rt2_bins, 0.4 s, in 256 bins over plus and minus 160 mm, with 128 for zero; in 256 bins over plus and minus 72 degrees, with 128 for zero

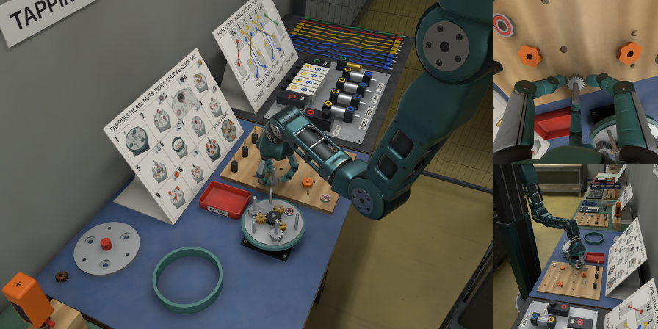R 456 -117 28, 0 0 -100, -84 55 0, 39, tips 0 -28 153, 24 14 152, -24 14 152. Base. Camera -31 573 846, 47 -56 -68, -77 -64 -1

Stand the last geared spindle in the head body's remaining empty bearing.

0 128 128 120 128 128 128 188 128 128 128 128 128 128 128 128 128 128 128 128
